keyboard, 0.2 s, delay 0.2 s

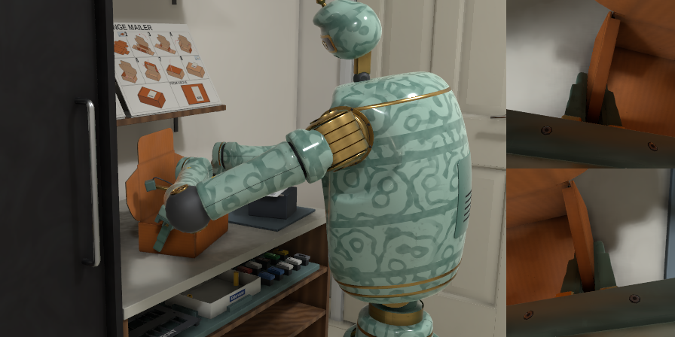R -154 519 1753, -41 90 14, 30 -1 95, 9. L -223 520 1534, -42 90 12, 30 1 95, 10. Base. Camera 544, 0 21 98, 100 -1 0

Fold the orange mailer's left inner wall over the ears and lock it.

R> x4 L> z14
